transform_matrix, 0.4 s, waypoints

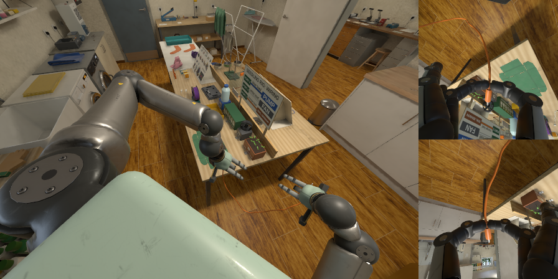R 486 -193 260, 57 -5 -82, 5 100 -3, 1, tips 0 -13 129, 23 93 136, 0 6 131, -23 93 136. L 414 143 262, 29 -14 -95, -10 98 -18, 0, tips 0 12 129, 23 -86 141, 0 -6 131, -23 -86 141. Base. Camera 118 39 836, 53 34 -78, 53 -85 0
right matrix: -0.822 0.052 0.567 0.486 0.029 0.998 -0.051 -0.193 -0.568 -0.026 -0.822 0.260; gripper: 0.001; thumb: 0.000 -0.013 0.129; index: 0.023 0.093 0.136; middle: 0.000 0.006 0.131; ring: -0.023 0.093 0.136
left matrix: -0.951 -0.101 0.292 0.414 -0.147 0.979 -0.143 0.143 -0.271 -0.179 -0.946 0.262; gripper: 0.000; thumb: 0.000 0.012 0.129; index: 0.023 -0.086 0.141; middle: 0.000 -0.006 0.131; ring: -0.023 -0.086 0.141
base: 0.000 0.000 0.000

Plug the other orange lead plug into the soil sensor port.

right matrix: -0.823 0.053 0.565 0.487 0.029 0.998 -0.051 -0.192 -0.567 -0.026 -0.823 0.260; gripper: 0.000; thumb: 0.000 -0.009 0.127; index: 0.023 0.092 0.137; middle: 0.000 -0.001 0.127; ring: -0.023 0.092 0.137
left matrix: -0.952 -0.101 0.290 0.414 -0.147 0.979 -0.142 0.143 -0.270 -0.178 -0.946 0.262; thumb: 0.000 0.008 0.127; index: 0.023 -0.086 0.142; middle: 0.000 0.001 0.127
base: -0.008 0.084 -0.092
